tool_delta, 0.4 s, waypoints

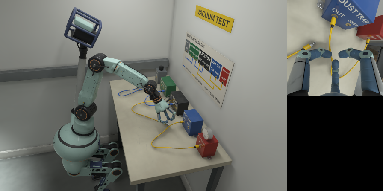R 181 826 971, 50 83 -25, 0 -29 -96, 20, tips 0 -18 133, 15 9 133, -15 9 133. Base. Camera 911, 1 55 84, 100 -2 0

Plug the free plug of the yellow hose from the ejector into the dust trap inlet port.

R456418481491503510501t500500499i500500500m500500500 B500500500
